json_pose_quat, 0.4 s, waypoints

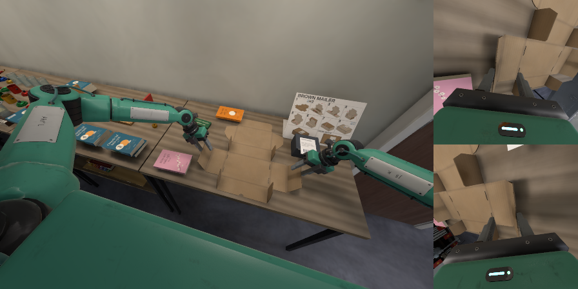R 583 -229 89, 0 44 -90, 1 -90 -44, 50. L 581 219 90, 1 -44 -90, 0 -90 44, 50. Base. Camera 127 22 711, 61 18 -77, 29 -96 0
{"right": {"position": [0.583, -0.229, 0.089], "rotation": [0.224, -0.975, -0.003, -0.003], "gripper": 0.050}, "left": {"position": [0.581, 0.219, 0.090], "rotation": [0.223, 0.975, -0.001, 0.003], "gripper": 0.050}, "base": [0.000, 0.000, 0.000]}

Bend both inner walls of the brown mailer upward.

{"right": {"position": [0.582, -0.191, 0.097], "rotation": [0.364, -0.931, -0.002, -0.001], "gripper": 0.049}, "left": {"position": [0.581, 0.183, 0.098], "rotation": [0.361, 0.933, -0.001, 0.002]}}
